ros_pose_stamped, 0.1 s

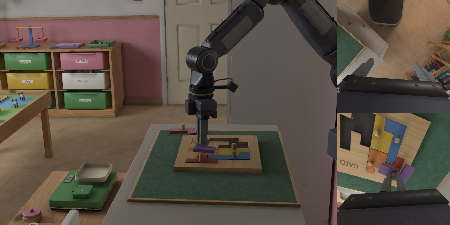R 484 -384 90, 1 0 -100, 31 95 0, 12. L 423 138 270, 0 0 -100, 0 100 0, 110. Base. Camera 1274 641 557, -53 -80 -29, -83 56 -3
right_pose: {position: {x: 0.4842, y: -0.3836, z: 0.0903}, orientation: {x: 0.155, y: 0.988, z: -0.002, w: 0.003}}
right_gripper: {position: 0.0124}
left_pose: {position: {x: 0.4231, y: 0.1381, z: 0.2701}, orientation: {x: 0.000, y: -1.000, z: 0.000, w: 0.001}}
left_gripper: {position: 0.1100}
base: {forward: 0.0000, left: 0.0000, turn_left: 0.000}

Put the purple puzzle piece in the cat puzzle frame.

right_pose: {position: {x: 0.4531, y: -0.3895, z: 0.0904}, orientation: {x: -0.040, y: 0.999, z: -0.001, w: -0.001}}
right_gripper: {position: 0.0004}
left_pose: {position: {x: 0.4232, y: 0.1380, z: 0.2701}, orientation: {x: 0.000, y: -1.000, z: 0.000, w: 0.000}}
base: {forward: 0.0001, left: 0.0000, turn_left: 0.000}
